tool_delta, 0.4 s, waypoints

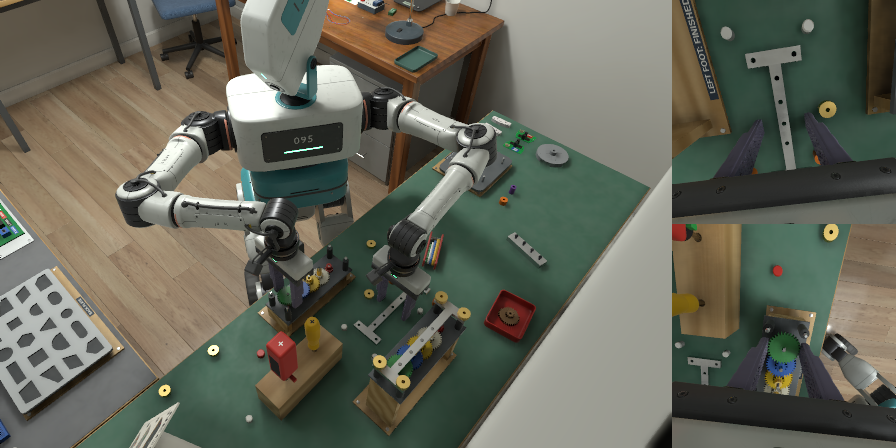R -93 934 593, 0 100 0, -72 0 69, 49. L 158 1016 613, 0 100 0, -73 0 69, 64. Base. Camera 1029, 1 76 65, 100 -2 0

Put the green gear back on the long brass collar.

R500500504500500500490 L500500500500500500500 B500500500
